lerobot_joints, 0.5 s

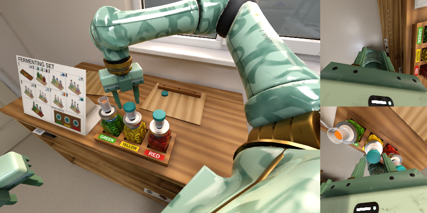R joints 123 40 -106 111 139 -101 113, 449 -169 230, -1 0 -100, -25 -97 0, 49. L joints 124 39 -115 130 114 -85 118, 403 149 168, 17 2 -98, 9 -100 0, 40. Torso joints 301. Base. Head -40 45. Camera 143 -52 519, 54 -45 -71, -64 -77 0
{"right_j1.pos": 123.4, "right_j2.pos": 40.3, "right_j3.pos": -106.2, "right_j4.pos": 110.5, "right_j5.pos": 139.4, "right_j6.pos": -101.2, "right_j7.pos": 112.6, "right_grip.pos": 44, "left_j1.pos": 124.2, "left_j2.pos": 38.8, "left_j3.pos": -115.0, "left_j4.pos": 129.9, "left_j5.pos": 114.4, "left_j6.pos": -85.0, "left_j7.pos": 118.2, "left_grip.pos": 37, "t1.pos": 301.2, "forward.pos": 0.0, "left.pos": 0.0, "turn_left.pos": 0.0, "pan.pos": -40.0, "tilt.pos": 45.1}

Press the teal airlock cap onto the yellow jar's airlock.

{"right_j1.pos": 123.8, "right_j2.pos": 40.1, "right_j3.pos": -106.3, "right_j4.pos": 110.7, "right_j5.pos": 139.4, "right_j6.pos": -101.3, "right_j7.pos": 112.9, "right_grip.pos": 8, "left_j1.pos": 124.2, "left_j2.pos": 38.8, "left_j3.pos": -115.0, "left_j4.pos": 129.9, "left_j5.pos": 114.4, "left_j6.pos": -85.0, "left_j7.pos": 118.2, "left_grip.pos": 37, "t1.pos": 301.2, "forward.pos": 0.2, "left.pos": 0.0, "turn_left.pos": 0.0, "pan.pos": -39.9, "tilt.pos": 45.1}
